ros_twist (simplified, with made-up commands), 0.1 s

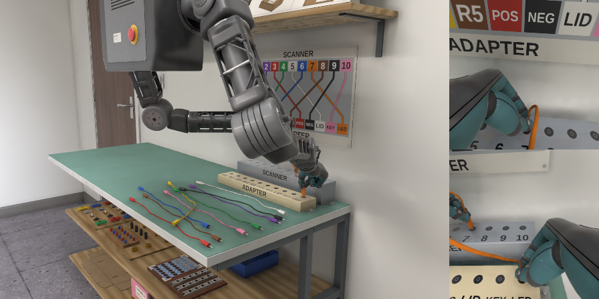R 435 -190 78, 15 56 -82, 97 -25 0, 0, tips 15 37 124, 16 53 126, 7 44 71, -10 41 63. L 539 -55 118, 19 -54 -82, -94 -35 1, 0, tips 15 -37 125, 16 -53 126, 7 -43 70, -10 -40 62. Base. Camera -510 -971 444, 60 77 -20, 79 -61 0

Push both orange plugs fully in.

right_twist: {linear: {x: -0.011, y: -0.003, z: -0.014}, angular: {x: 0.00, y: 0.00, z: 0.00}}
right_gripper: {position: 0.000}
right_thumb: {thumb_x: 0.000, thumb_y: 0.000, thumb_z: 0.000}
right_index: {index_x: 0.000, index_y: 0.000, index_z: 0.000}
right_middle: {middle_x: 0.000, middle_y: 0.000, middle_z: 0.000}
right_ring: {ring_x: 0.000, ring_y: 0.000, ring_z: -0.009}
left_twist: {linear: {x: -0.009, y: 0.006, z: -0.020}, angular: {x: -0.02, y: -0.03, z: -0.01}}
left_gripper: {position: 0.000}
left_thumb: {thumb_x: 0.000, thumb_y: 0.000, thumb_z: 0.000}
left_index: {index_x: 0.000, index_y: 0.000, index_z: 0.000}
left_middle: {middle_x: 0.000, middle_y: 0.000, middle_z: -0.010}
left_ring: {ring_x: 0.000, ring_y: 0.000, ring_z: -0.015}
cmd_vel: {linear: {x: 0.000, y: 0.000}, angular: {z: 0.00}}
